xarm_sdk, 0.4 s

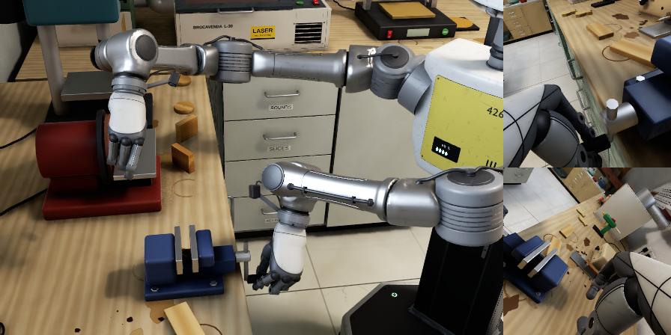R 737 -400 1036, 19 -9 -98, 59 81 4, 15, tips 16 29 122, 18 73 124, 7 46 80, -11 43 71. L 616 -153 817, 21 -34 -92, -58 -80 17, 4, tips 15 -27 136, 23 -46 133, 7 -49 68, -11 -46 60. Camera 1200 404 1645, -59 -59 -55, -71 70 1
right.set_servo_cartesian([736.9, -399.9, 1036.2, 177.6, 12.0, 143.3])
right.set_gripper_position(121)
right.move_thumb(16.1, 28.8, 122.2)
right.move_index(17.7, 73.1, 123.9)
right.move_middle(6.5, 46.4, 80.3)
right.move_ring(-10.9, 43.3, 71.3)
left.set_servo_cartesian([615.9, -152.6, 816.6, 169.7, -21.4, -32.2])
left.set_gripper_position(31)
left.move_thumb(14.6, -27.2, 135.5)
left.move_index(23.2, -45.8, 132.6)
left.move_middle(6.8, -48.5, 67.5)
left.move_ring(-10.8, -46.5, 60.0)

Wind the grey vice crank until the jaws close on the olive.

right.set_servo_cartesian([736.6, -399.1, 1036.7, 177.7, 12.0, 143.5])
right.set_gripper_position(120)
right.move_thumb(16.3, 28.9, 122.2)
right.move_index(17.7, 73.0, 123.9)
right.move_middle(6.5, 46.5, 80.5)
right.move_ring(-10.9, 43.3, 70.7)
left.set_servo_cartesian([621.5, -144.3, 823.5, 169.1, -21.5, -32.0])
left.set_gripper_position(0)
left.move_thumb(16.3, -43.2, 131.6)
left.move_index(20.9, -39.3, 129.4)
left.move_middle(6.8, -48.0, 68.1)
left.move_ring(-10.8, -45.7, 60.6)
